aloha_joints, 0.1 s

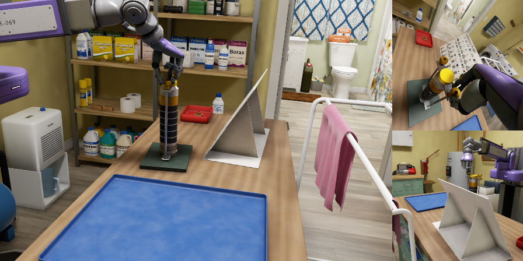R joints -7 99 50 25 -72 -43, 630 162 285, -1 0 -100, 66 75 -1, 19, tips 15 30 122, 25 64 123, 6 64 123, -8 30 72, -17 31 63. Torso joints 705. Base. Camera 908 -838 503, -17 92 -34, 98 19 5
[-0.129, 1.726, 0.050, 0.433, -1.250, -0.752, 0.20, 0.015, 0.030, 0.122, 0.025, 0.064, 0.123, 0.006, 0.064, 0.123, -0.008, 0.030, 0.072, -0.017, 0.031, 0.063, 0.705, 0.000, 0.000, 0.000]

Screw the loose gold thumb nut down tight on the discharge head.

[-0.223, 1.735, 0.020, 0.086, -1.099, -0.140, 0.04, 0.017, 0.046, 0.117, 0.023, 0.055, 0.121, 0.006, 0.056, 0.120, -0.008, 0.029, 0.068, -0.016, 0.031, 0.059, 0.705, 0.000, 0.000, 0.000]
